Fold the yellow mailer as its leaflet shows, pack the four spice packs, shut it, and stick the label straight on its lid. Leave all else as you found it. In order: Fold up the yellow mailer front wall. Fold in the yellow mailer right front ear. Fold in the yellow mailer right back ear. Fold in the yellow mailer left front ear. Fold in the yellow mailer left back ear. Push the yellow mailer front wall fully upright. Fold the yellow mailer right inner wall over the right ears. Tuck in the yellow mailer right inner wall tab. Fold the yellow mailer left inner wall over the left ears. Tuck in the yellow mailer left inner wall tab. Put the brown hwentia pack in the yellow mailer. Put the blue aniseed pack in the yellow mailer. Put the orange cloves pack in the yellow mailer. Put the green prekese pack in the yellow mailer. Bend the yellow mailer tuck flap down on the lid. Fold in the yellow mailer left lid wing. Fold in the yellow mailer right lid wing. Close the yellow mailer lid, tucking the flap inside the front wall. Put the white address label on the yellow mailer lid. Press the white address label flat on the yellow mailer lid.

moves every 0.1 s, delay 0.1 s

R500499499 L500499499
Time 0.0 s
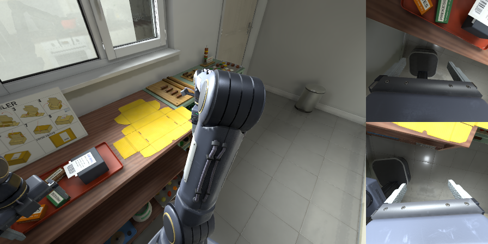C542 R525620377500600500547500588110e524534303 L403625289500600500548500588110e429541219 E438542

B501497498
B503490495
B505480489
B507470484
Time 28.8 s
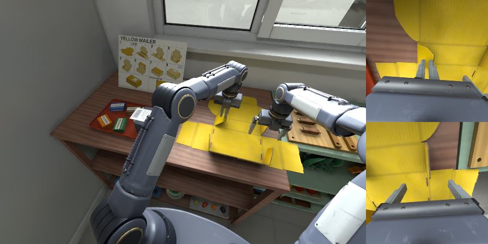C548 R595633352500600500596500471110e594550277 L553630380500600500593500464016e497562325 E518548

R481473479500483500500 L489481504500530500540
R475487473500478500500 L492491503500530500535
R473495471500475500500 L495496502500530500500
R472500470500474500500 L497500501500531500500
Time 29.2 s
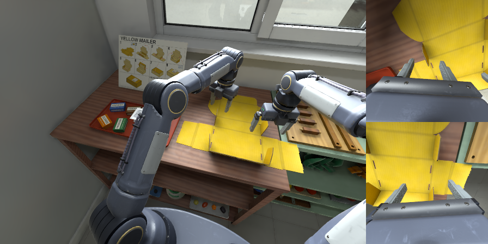C548 R587621343500600500600500497110e592542266 L547620383500600500566500425080e493560326 E518548

R472501469500474500500 L498501500500531500500
R472501469499475500500 L498501500500530500500
R474505471499476500500 L498501501500530500500
R481521478500482500500 L498502500500530500500
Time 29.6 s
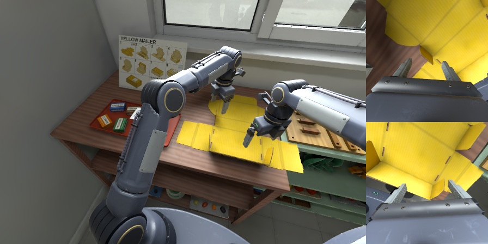C548 R577621332500600500595500531110e592539259 L547620383500600500531500405080e492561327 E518548

R487537484500489500500 L498503500501531500500
R493547490500495500500 L499503500501531500500
R497547495 L499503501500528500500
R499535497 L500504500500518500500
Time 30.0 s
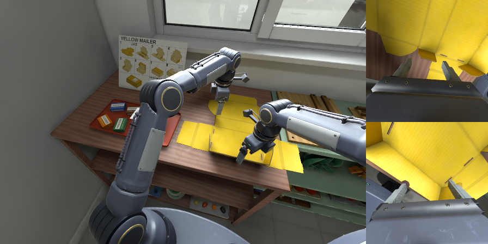C548 R571638325500600500587500549110e592540261 L546622384500600500481500402080e490562329 E518548

R499520498 L500506499
R500511499 L499506498
R500510499 L499505499
R500509500 L499503500
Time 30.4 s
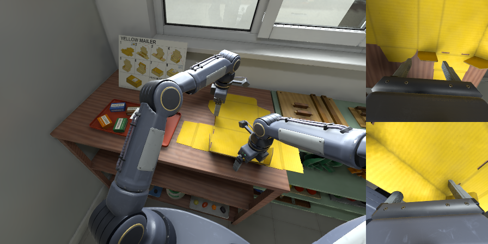C548 R570645325501600500587499549110e593541264 L546624384500600500471500404080e490563329 E518548

L500502500
hold
hold
R499508501499504502500 L499522499
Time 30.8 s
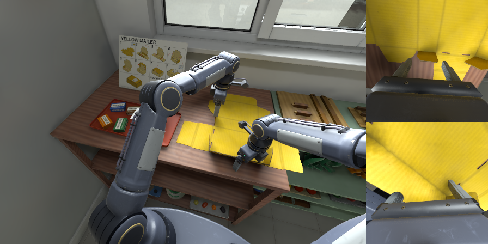C548 R571646325502600501587498548110e593541265 L547625384500600500471500404080e490563330 E518548

R498508504499510502500 L498541498
R497508507499516502500 L497533496e494506507
R496508510499521502500 L498511494
R496508511499523502500 L499501494
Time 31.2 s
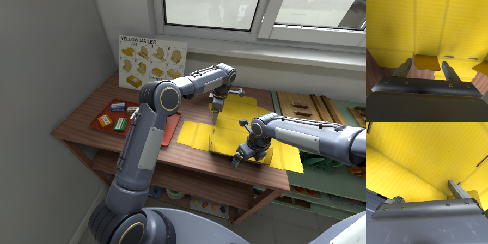C548 R570646327502600501593498537109e591542266 L546637383500600500471500404080e489565332 E518548

R496508510499521502500 L498499495
R497508508500513502500 L498496492
L497491490
L497487487
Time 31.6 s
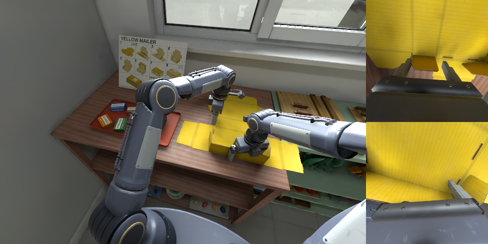C548 R569646330502600500599498512110e589542270 L545637381500600501472501404080e487563331 E518548

R499508502 L496486485
L494486481
L493486478
L493488475
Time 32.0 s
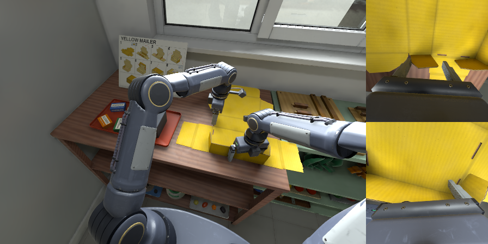C548 R569646330502600500599498511110e589542270 L543630376501600502472502404081e482556326 E518548

L493491473
L493496473
L492499472
L492503474
